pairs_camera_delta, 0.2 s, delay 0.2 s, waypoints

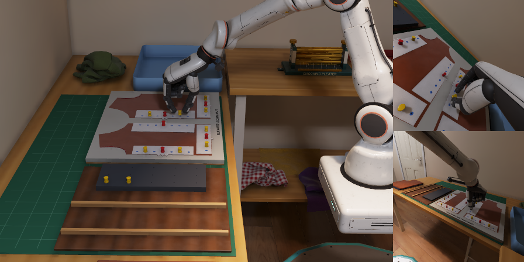R -57 -77 1761, -4 83 55, -100 -3 -2, 5, tips 22 47 176, 22 86 178, 9 62 100, -13 58 89, -31 56 80. Base. Camera 785, 1 -89 -46

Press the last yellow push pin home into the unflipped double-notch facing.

position x=+6 y=-10 z=-3 rotation rx=-3.0 ry=+1.7 rz=-2.2 grip=+1 thumb thumb_x=-1 thumb_y=+0 thumb_z=+0 index index_x=-1 index_y=-1 index_z=+0 middle middle_x=+0 middle_y=+0 middle_z=+3 ring ring_x=-1 ring_y=+0 ring_z=+3 little little_x=+1 little_y=+0 little_z=+2 | base forward=+0 left=+0 turn_left=+0.0
